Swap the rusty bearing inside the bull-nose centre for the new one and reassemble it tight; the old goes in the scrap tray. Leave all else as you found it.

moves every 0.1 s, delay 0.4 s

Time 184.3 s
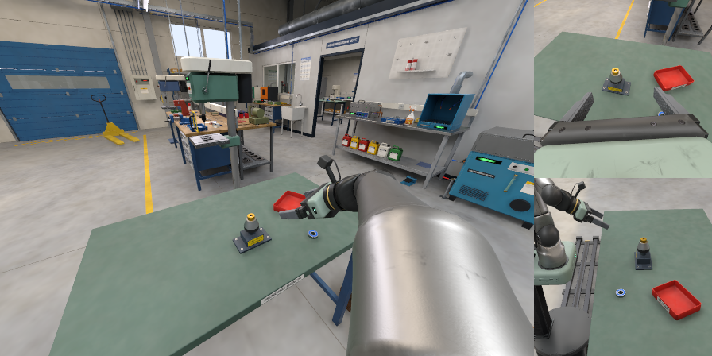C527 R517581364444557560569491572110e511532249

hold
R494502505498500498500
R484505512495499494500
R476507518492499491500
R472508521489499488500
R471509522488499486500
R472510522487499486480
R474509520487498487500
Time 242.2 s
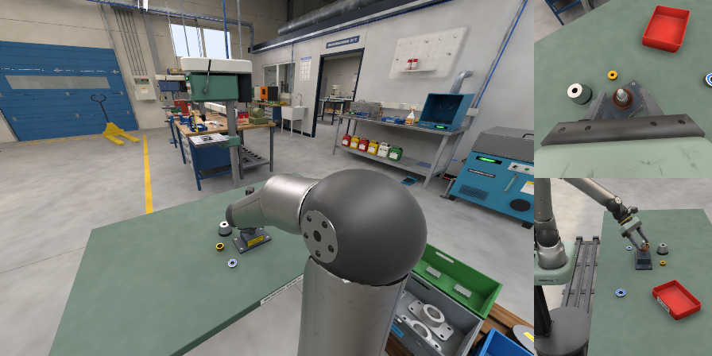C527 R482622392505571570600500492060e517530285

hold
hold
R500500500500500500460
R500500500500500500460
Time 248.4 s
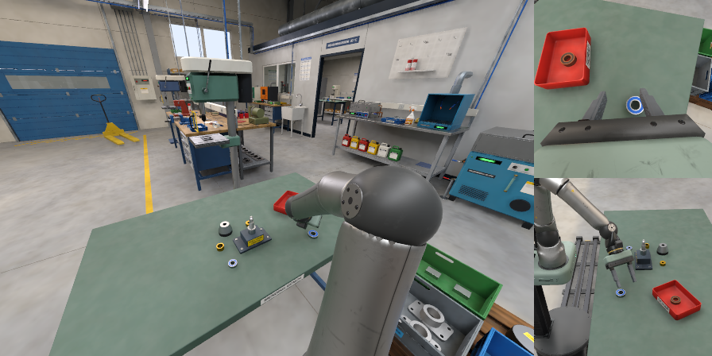C527 R543630403537572558584501446060e533534296

hold
hold
R502509503
R504517505
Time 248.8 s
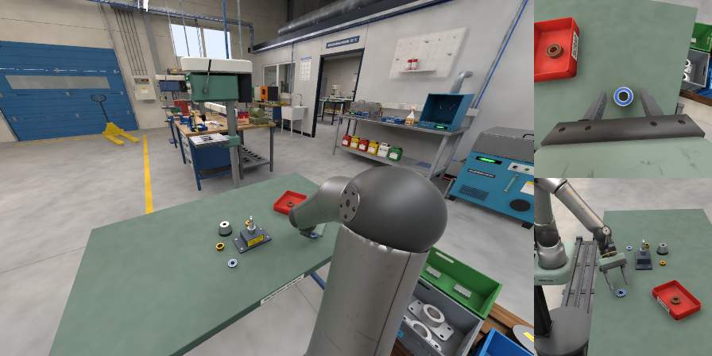C527 R545635397537573557583500445060e532534295

R504517506
R502512504
R501507502
hold
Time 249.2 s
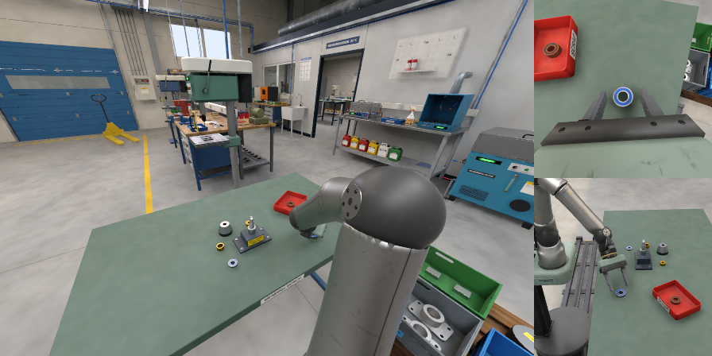C527 R546637398538573557583500445060e533534296

hold
R500500500500500500460
R500500500500500500460
R500500500500500500460
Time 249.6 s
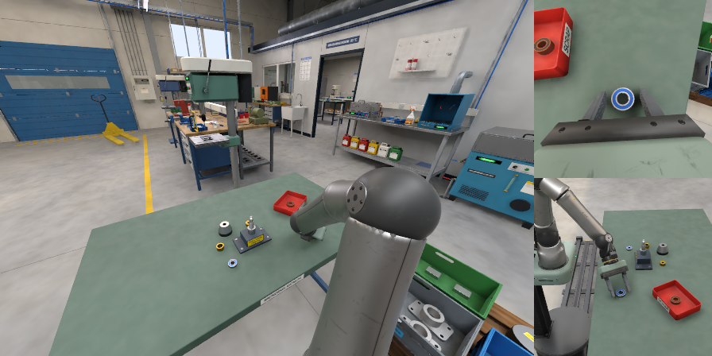C527 R547642400538573557583500445060e537537301

hold
R500498500
R500489500
R497479500
R485474498500497500500
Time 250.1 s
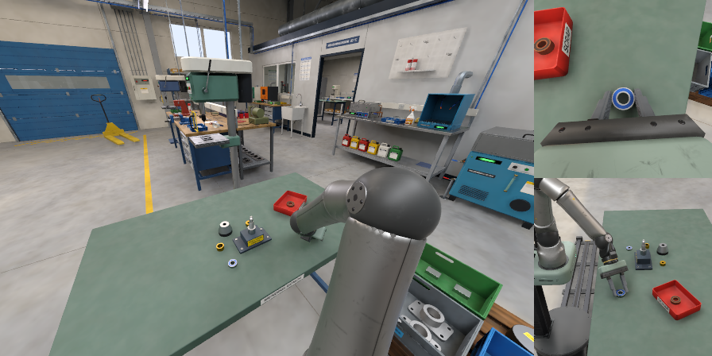C527 R547642400538573557583500445040e537537301

R471473497499494500500
R460472495499491500500
R452473495499489501500
R449475495499488501500
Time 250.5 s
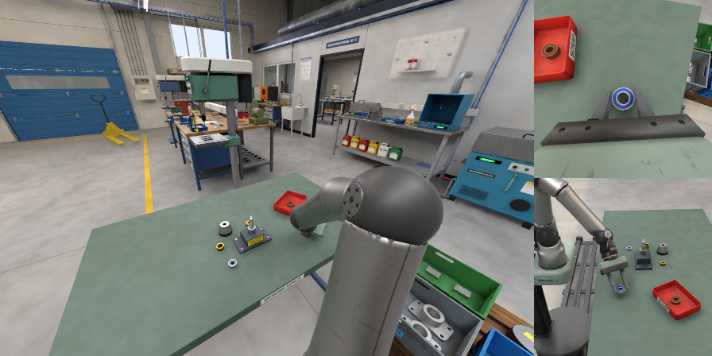C527 R546636400537573557584500445040e534535298

R448476496499487500500
R447476495500487500500
R447477495500487500500
R446479495500487500500
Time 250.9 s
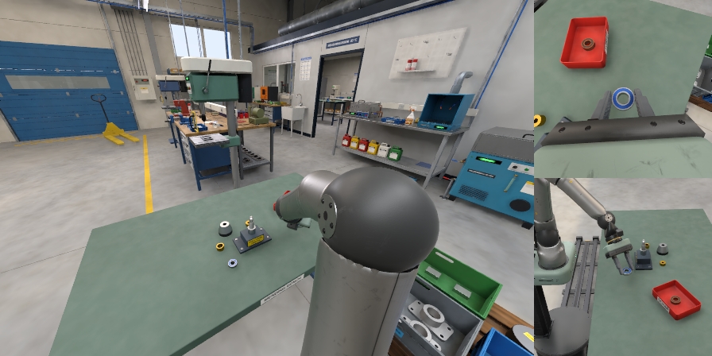C527 R527624398528574561591500458040e523531288

R447481495501488500500e483500485
R452485495501490500500e487500489
R460490496501492500500
R473498498501495501500
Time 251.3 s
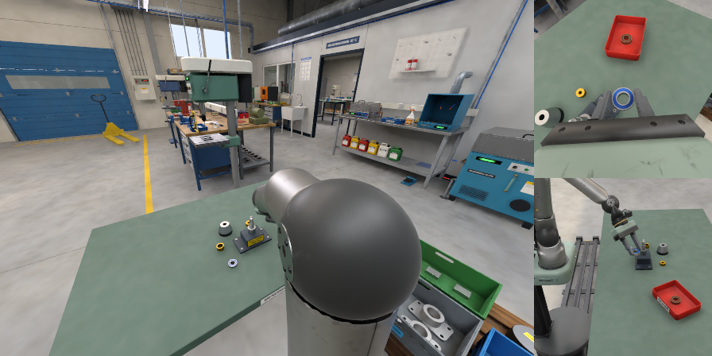C527 R504614395516574565597499476040e512530279

R485504498501497501500
hold
R499501500
hold
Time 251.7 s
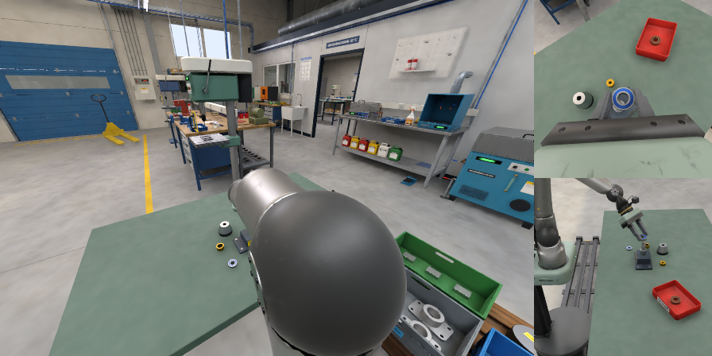C527 R484608393507573568600500490040e506530274

hold
R501506500
R501513500
R500516500
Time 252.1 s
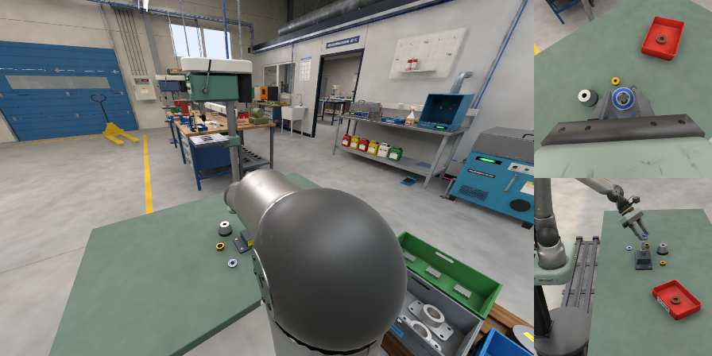C527 R482609393505573568600500492040e507530275

R499516500
R500516500
R500516500
R500515500
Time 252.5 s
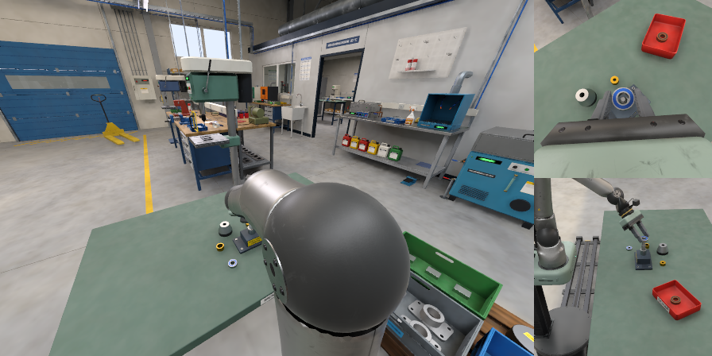C527 R482613393505573568600500492040e509530277

R500514500
R500511500
R500508500
hold
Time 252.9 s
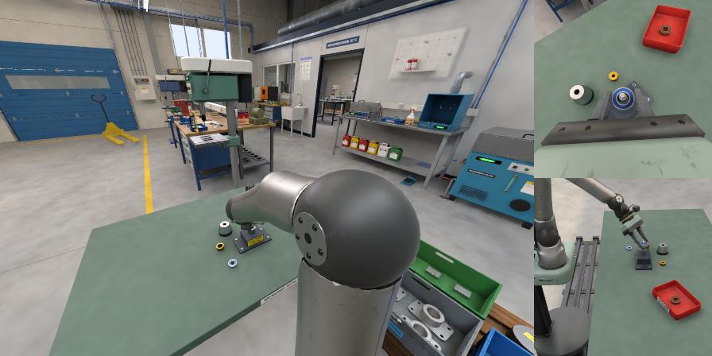C527 R482620393505573568600500492040e516530284

hold
hold
R500500500500500499516
hold
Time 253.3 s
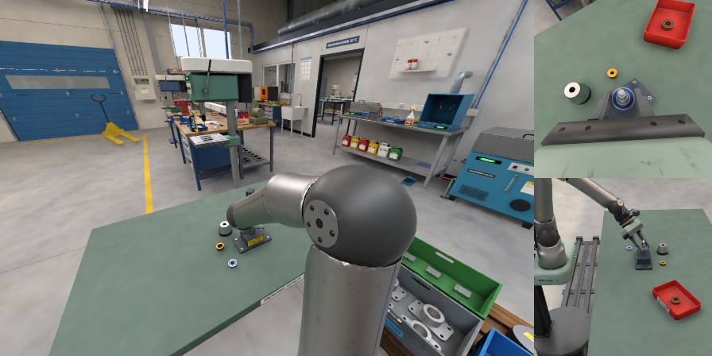C527 R482624393505573568600500492040e519531289

hold
hold
R500494498
R500483494
R497475489499500500500
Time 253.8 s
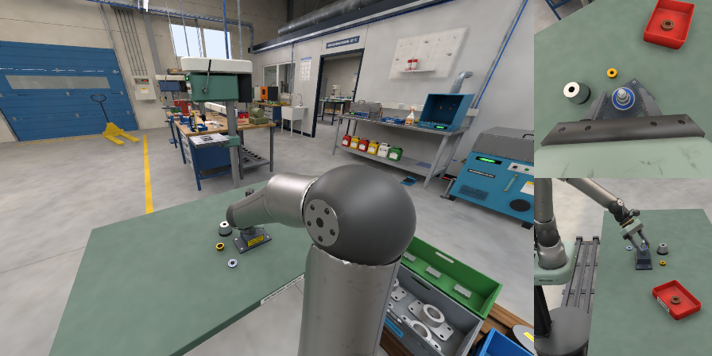C527 R482624393506573568600499492056e519531290

R492473487
R487474486500499500500
R476486484
R468501483500499500490
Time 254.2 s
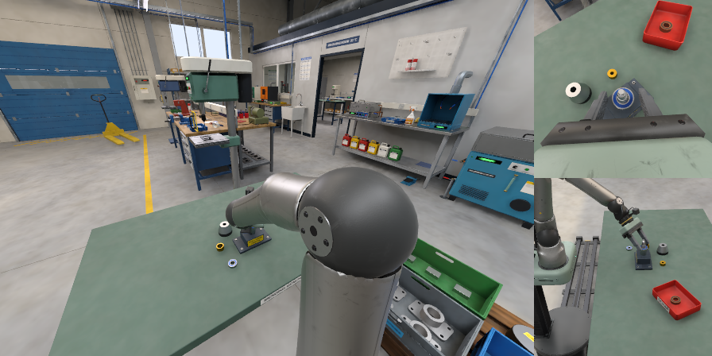C527 R482621392506573568600500492056e516530284

R469512487500499500500
R473518490
R474521493500499501500e483503507
R472525494500498501500e464507499
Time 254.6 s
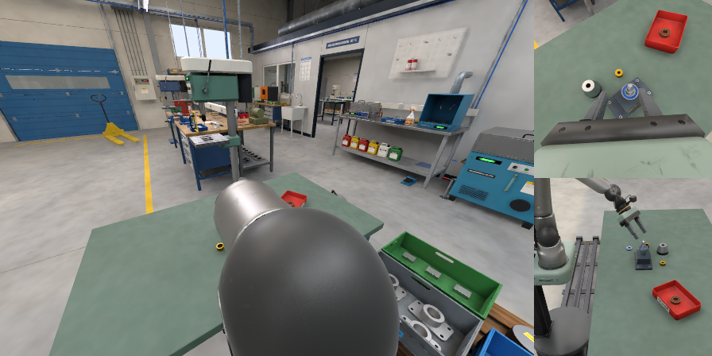C527 R476611386505573568600500493056e502530269

R471530494499498500500e455512498
R476531497e458513500
R482528499500499500500e465513503
R490521501e476509504
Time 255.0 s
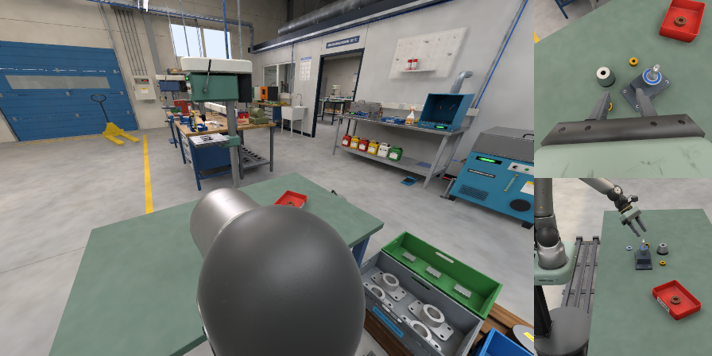C527 R463618381504573568600500494046e497531270

R497514502e487506504
R500507501e495503503
Re499501501
hold
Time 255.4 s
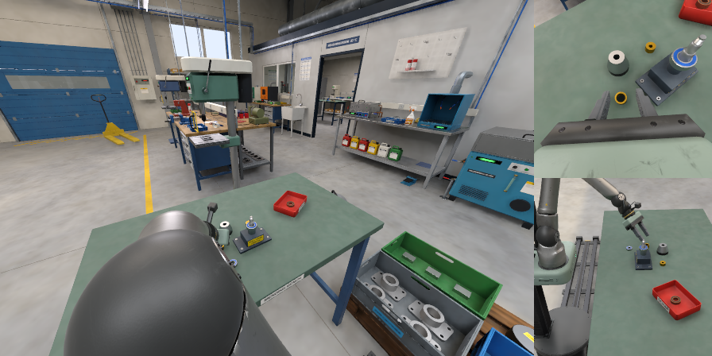C527 R453631380503573568600500496046e479537270

hold
R500508503
R500516506
R500517506
R500512504
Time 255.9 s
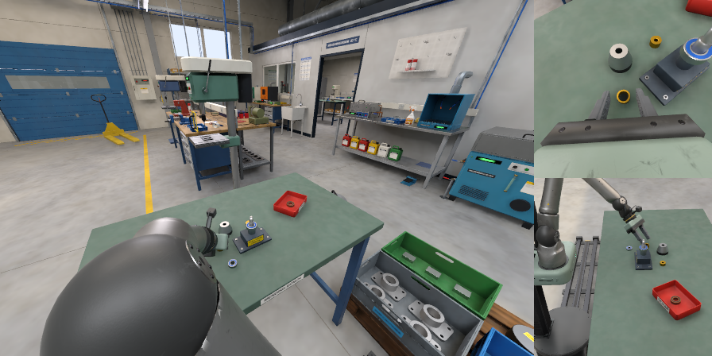C527 R452635380503573568600500496046e475538271

R500507502
hold
hold
R500499500499500500460
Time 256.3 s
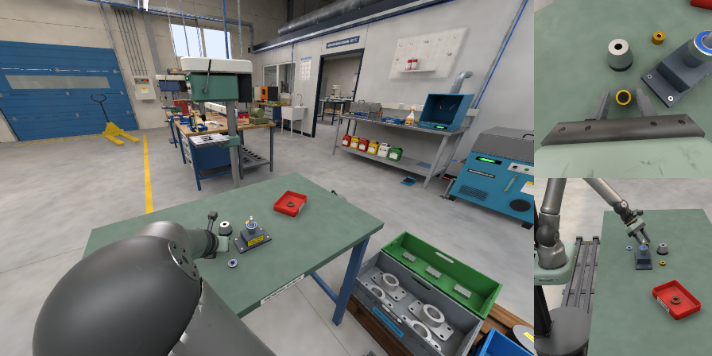C527 R452640382503573568600500496046e470541274

R500499500500500500460
R500500500500500500466
hold
R500498500
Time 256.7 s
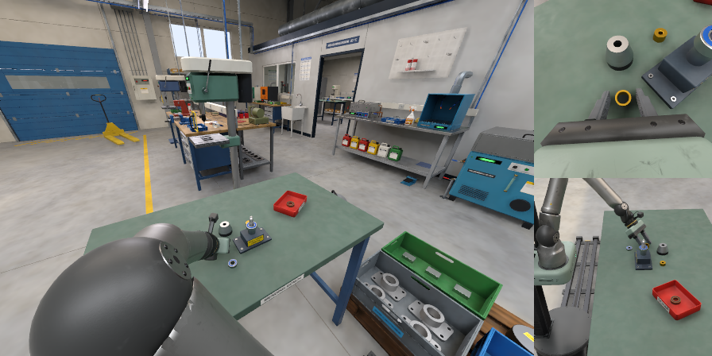C527 R452642383503573568600500496046e468542274

R500487500
R502473501
R510463503
R519458507500501500500
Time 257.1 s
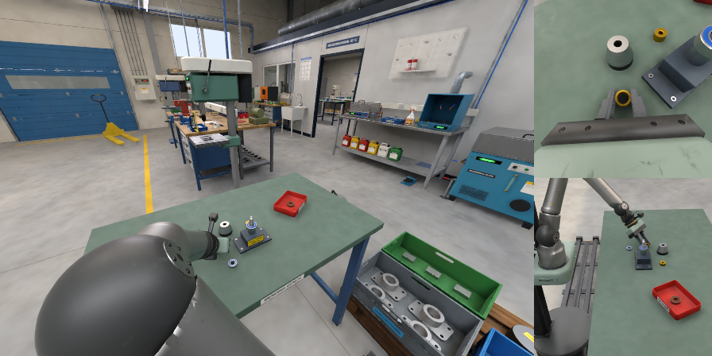C527 R452642382503574568600500496027e469541275

R529459510500502500500
R534463512
R534469513501502500500
R532476512
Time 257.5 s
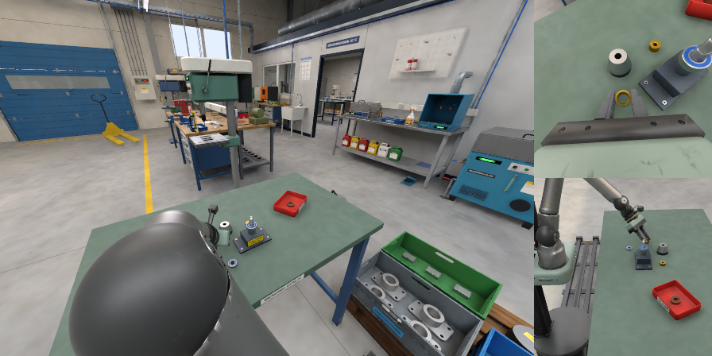C527 R454631383503574568600500496027e479536274

R530480511500501500500e562498521
R531484511500501500500e559502520
R527489510
R516498506500501500500
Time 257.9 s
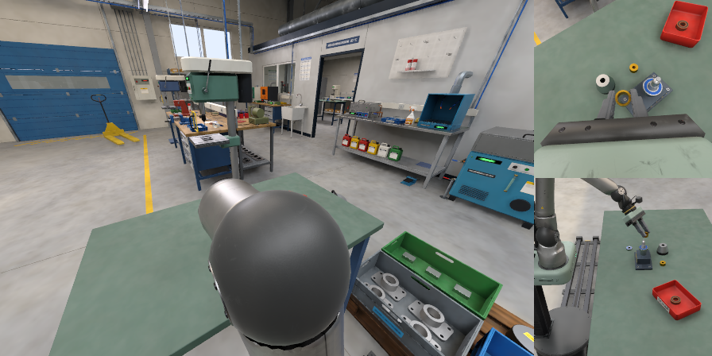C527 R467615388504574568600500494027e501530276

R507504502
R502504500
hold
hold
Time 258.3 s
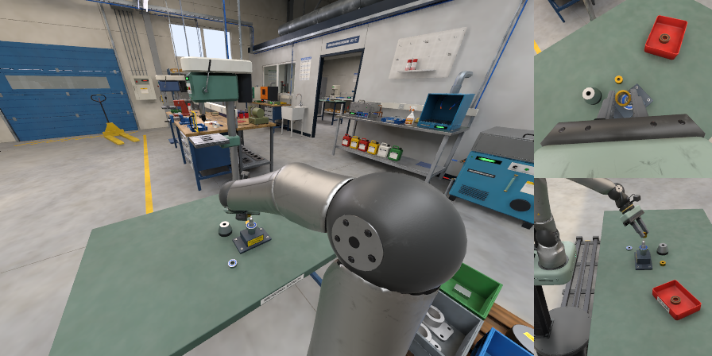C527 R480608392505573568600500493027e525531284

hold
R499507500
R499514500
R499516500e483499500
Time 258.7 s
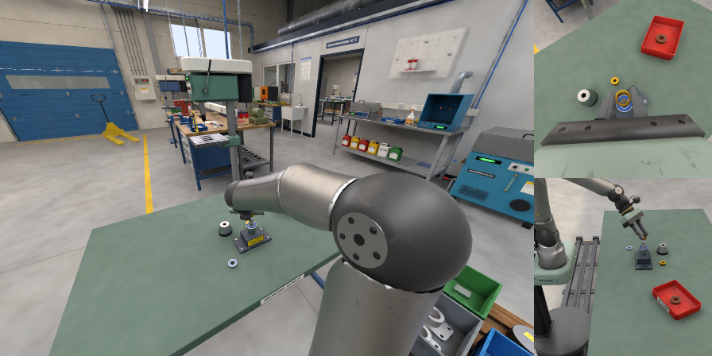C527 R482609393506574568600500492027e525531284

R500516500e492500504
R500516500e501501509
R500515500
R500512500
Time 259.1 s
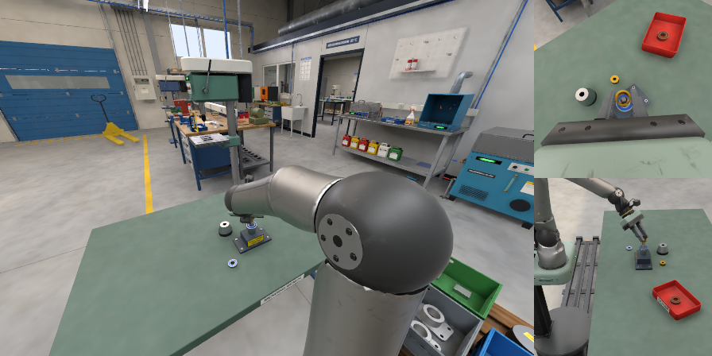C527 R482613393506574568600500492027e521530283

R500508500
hold
R500501500
hold
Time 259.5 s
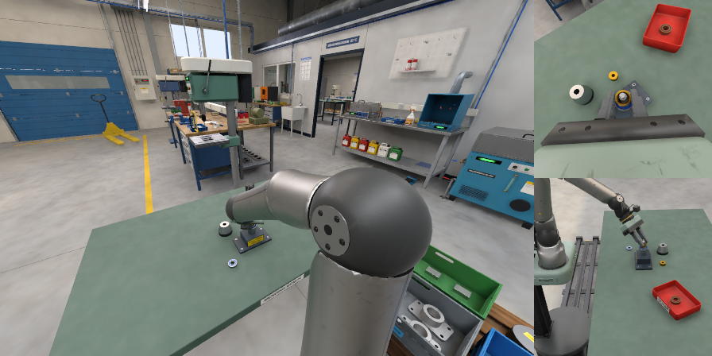C527 R482620393505574567600500492027e520531287

hold
R500500500
hold
hold
hold
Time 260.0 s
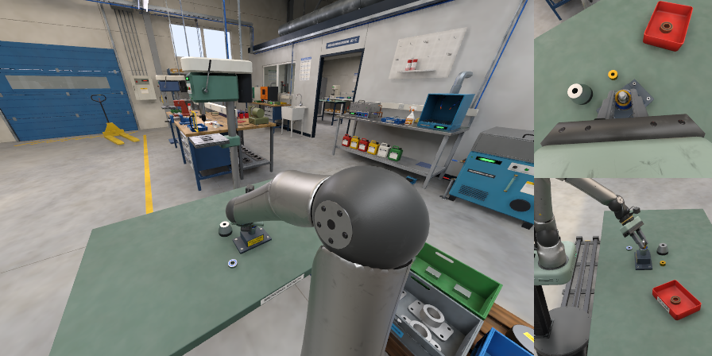C527 R482621393506574568600500492027e521531289

R500500500500500500515
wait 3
R500497499
R500490495
R497489489
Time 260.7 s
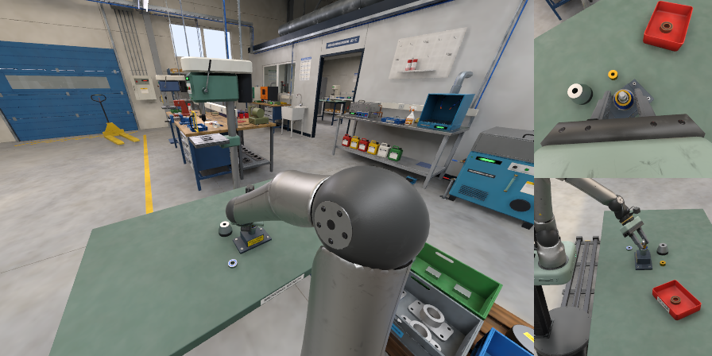C527 R482621393506574567600500492042e521531289

R491495480
R486502473500500499508
R483506466
R482514462500500500500
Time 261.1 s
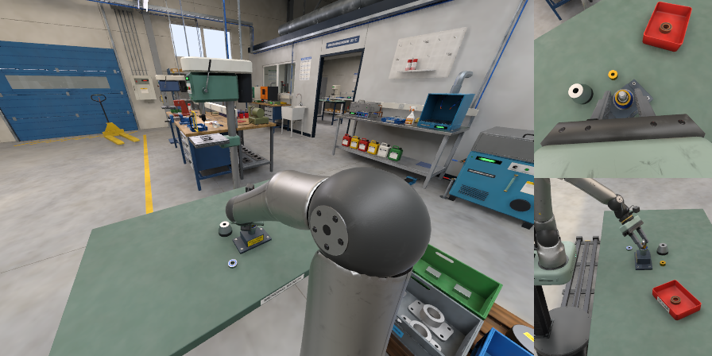C527 R482619392505574567600500492042e518530285

R480520460
R481523462
R484524470
R487523478
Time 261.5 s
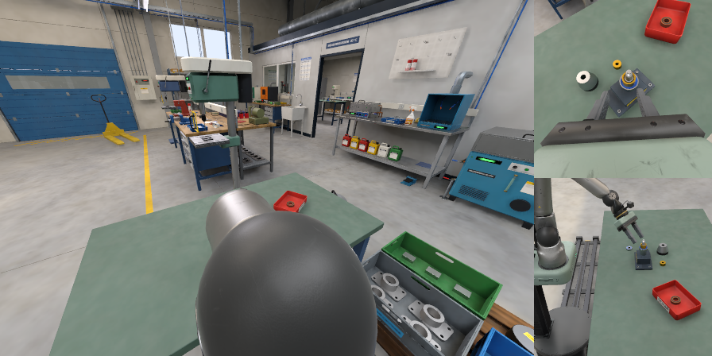C527 R477619381506573568600499492050e498531267

R493519489
R497513498
R500507501
hold
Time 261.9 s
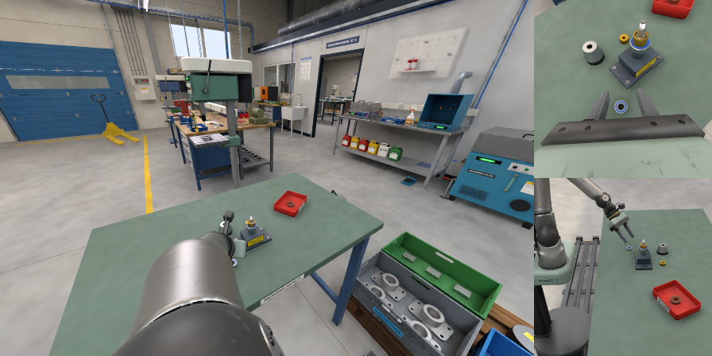C527 R469629365506573568600499492050e489535254

R500500500
hold
R500501501
R500508502
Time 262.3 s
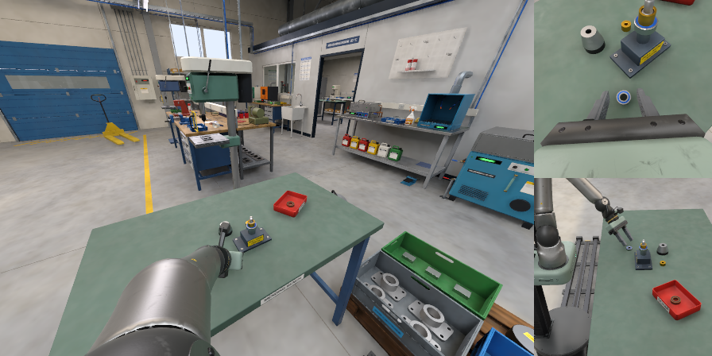C527 R467635362506573568600499492050e483537253

R500515505
R500516505
R501513504500499501500
R501507502
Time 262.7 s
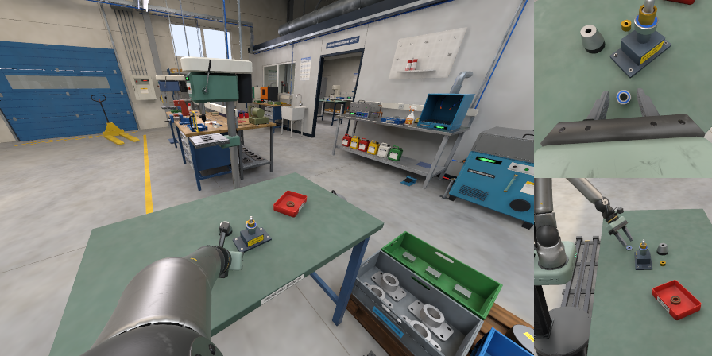C527 R467635363506573568600500492050e483537254

R500502501500500500500
hold
R500500500500500500460
R500500500500500500460
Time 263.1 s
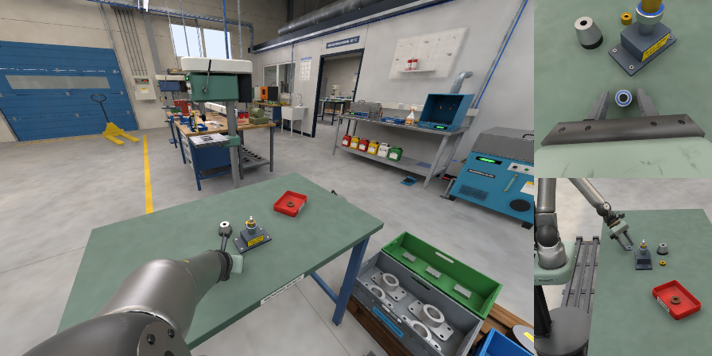C527 R467641365505573568600500492050e475539257

R500500500500500500469
hold
R500499500
R500488501
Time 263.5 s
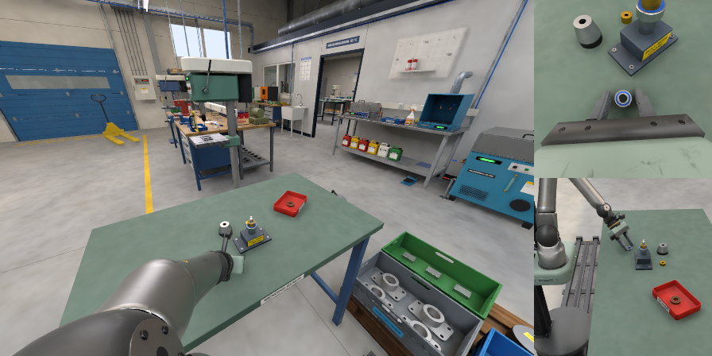C527 R467642365505573568600500492031e474540257

R501474502
R505462509e539485500
R509456518e541486505
R514458526e537488512
R518462531e529492517
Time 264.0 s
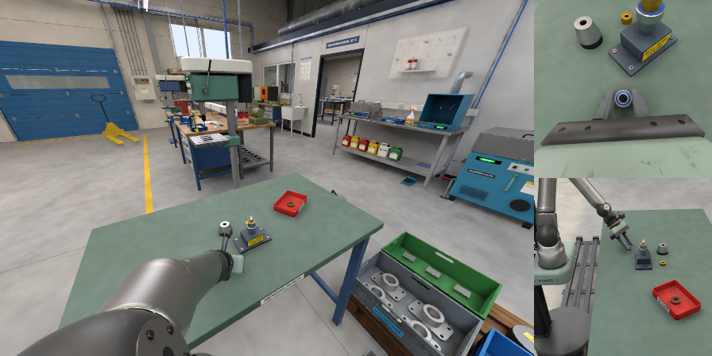C527 R467640365505573568600500492031e477538257

R519465535
R520470537
R519478535
R516486530
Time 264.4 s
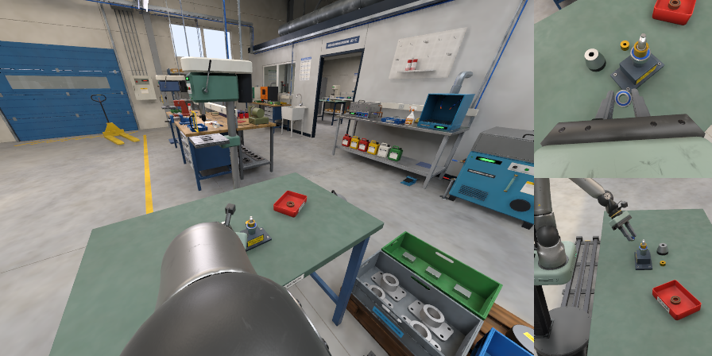C527 R471622372505574567600500493031e495532260

R510496520
R505504510
R501505503
hold
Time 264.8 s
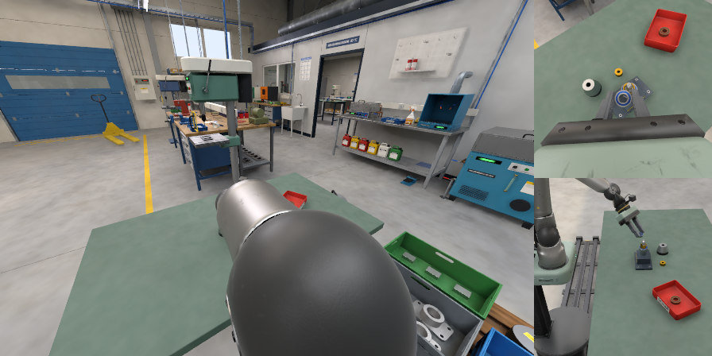C527 R479609387505574567600500492031e505530270

hold
hold
R500507500
R501513499
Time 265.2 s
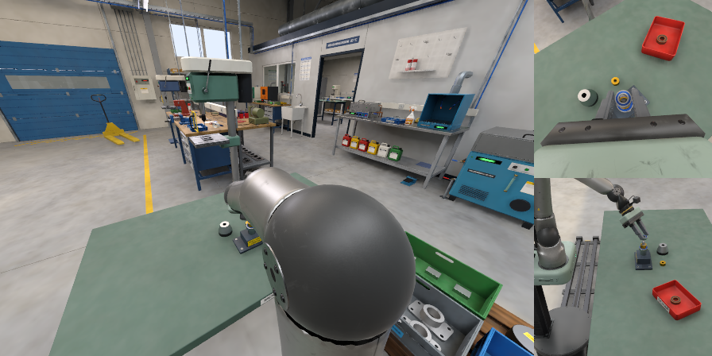C527 R482609393505573568600500492031e509530276

R501515500
R499514500
R499511500
R500507500
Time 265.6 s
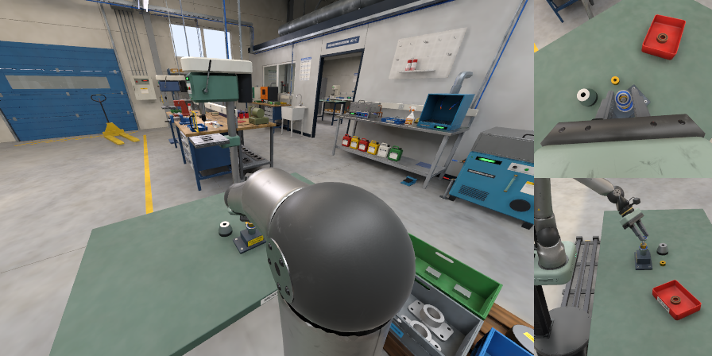C527 R482612393505573568600500492031e510530277

R500504500
hold
hold
R500500500
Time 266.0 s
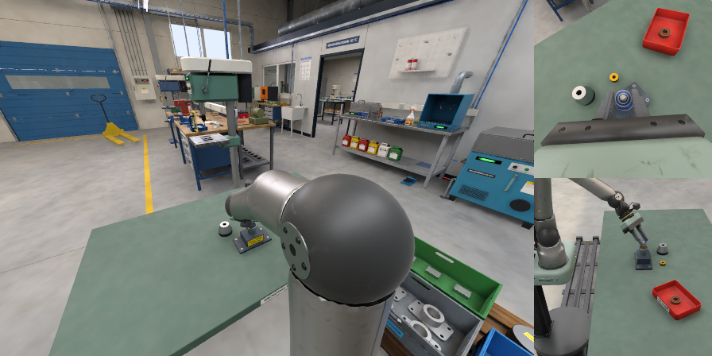C527 R482617393505573568600500492031e513530281

hold
hold
hold
R500500500500500500515
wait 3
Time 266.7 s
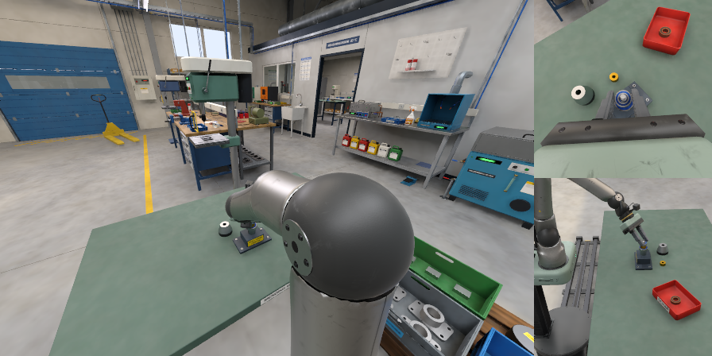C527 R482617393505573568600500492031e513530282

R500499500
R499490497
R497479493
R485475493
R471479497499500500531
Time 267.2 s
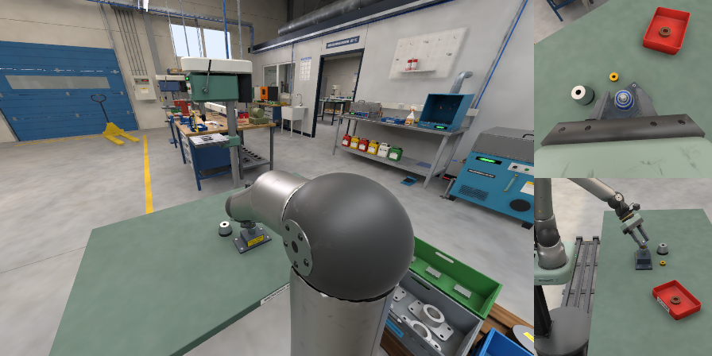C527 R482617393505573568600500492046e513530282

R460494503
R455508509
R457520515
R460529517
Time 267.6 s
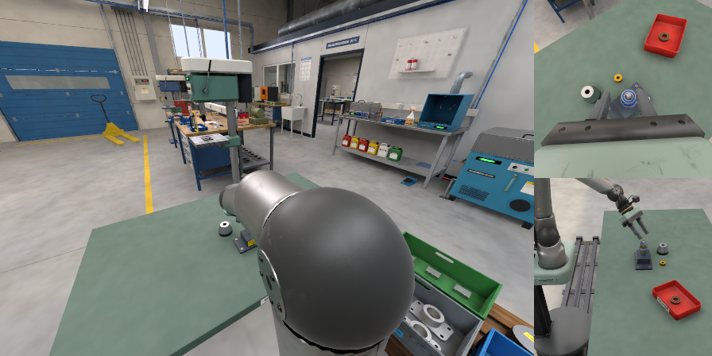C527 R478609391505573568600500492047e508530275

R470534515501500500500
R482535513
R492526509
R498517506e500508516
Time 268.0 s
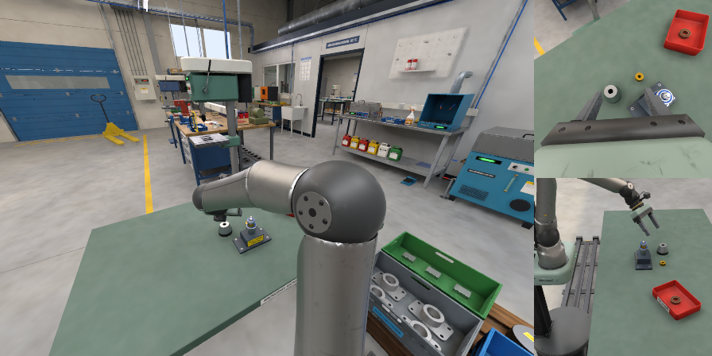C527 R459614395505574567600500492077e517533296

R501508502
R501503501
hold
hold
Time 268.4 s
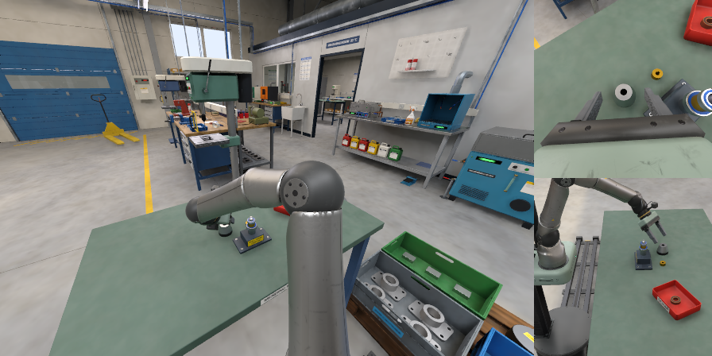C527 R452626400506573568600500492077e515540315

R501510504
R501519507
R501525508
R501524507
